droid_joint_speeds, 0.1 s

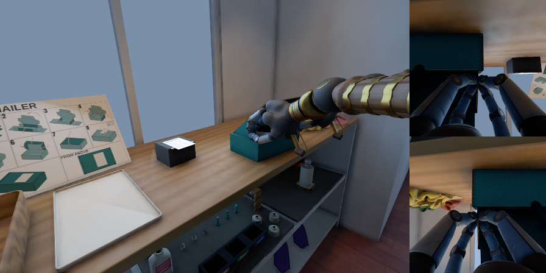R joints 9 -30 -8 111 -3 -21 -46, 542 -215 109, 87 -1 -49, 36 70 62, 4, tips 0 -12 178, 12 1 178, 1 12 178, -11 -1 177. L joints -11 -19 -25 103 -57 -41 14, 544 7 108, 87 0 -50, -35 71 -61, 5, tips 0 12 179, 12 -1 178, 1 -12 178, -10 1 179. Torso joints 629. Base. Camera 86 498 305, 81 -50 -30, -54 -84 -6

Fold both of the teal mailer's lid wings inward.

[0.00, 0.02, -0.01, 0.11, 0.01, -0.28, 0.00, 0.97, 0.000, 0.000, 0.000, 0.000, 0.000, 0.000, 0.000, 0.000, 0.000, 0.000, 0.000, 0.000, -0.03, 0.02, 0.02, 0.11, 0.30, -0.15, -0.29, 0.97, 0.000, 0.000, 0.000, 0.000, 0.000, 0.000, 0.000, 0.000, 0.000, 0.000, 0.000, 0.000, 0.000, 0.000, 0.000, 0.00]
